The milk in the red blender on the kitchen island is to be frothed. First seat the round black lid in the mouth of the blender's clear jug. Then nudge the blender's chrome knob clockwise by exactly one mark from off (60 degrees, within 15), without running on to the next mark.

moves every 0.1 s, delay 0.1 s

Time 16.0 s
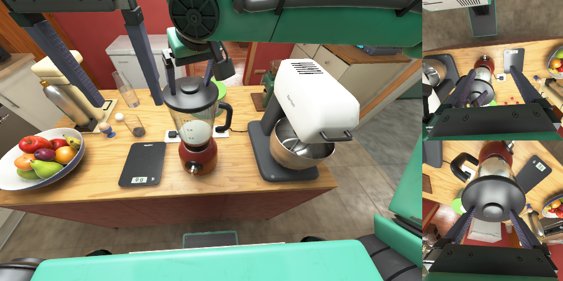C553 R482554334479589541411500455080e564511283 L465537297500600500400500495080e412504255

R501496498 L500504497499498499500
R502491499 L501511498498496498500e493508506
R507483503 L500522499496492495500e486515509
R514479508 L499531499495488493500e480522509
R520480512 L499537499494486492500e477526508
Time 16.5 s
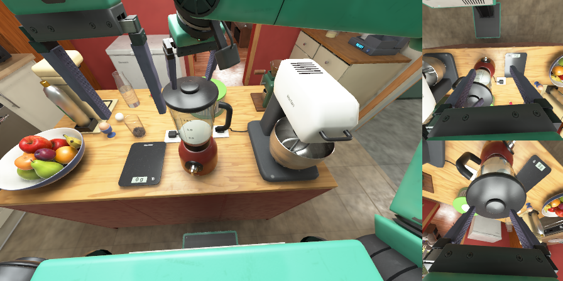C553 R484549335479589541411500455080e564510283 L464544296505600496401505486080e409508257

R522484513 L499540499493485491500e478526504
R518489510 L500541499494484491500
R512493506 L500540498494483491500
R506496501 L499539498495483492500e480531497
L498538499496483492500
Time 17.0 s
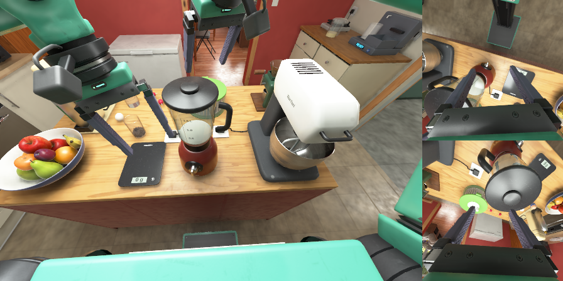C553 R493543341479589540411500455080e568511281 L464566296523597489411516457080e397521257

L498538501496483492500
R500500499 L499537501496482492500
L499536501497482492500e485533487
L499535501498482492500e488533485
L499535501498482492500e490529481
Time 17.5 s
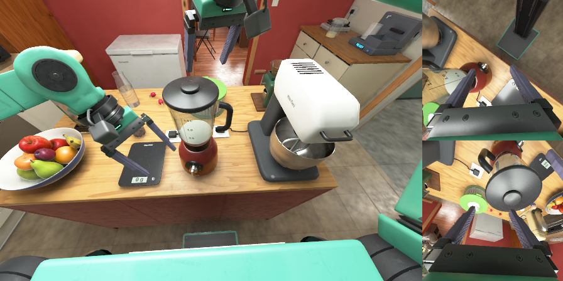C553 R493543341479589541411500455080e568511281 L463586297541591493433524430080e388538252

L500534501498482493500e491526480
L499532501499482493500e494525479
L499531502500482493500
L499530503500482493500
L500529502500482493500
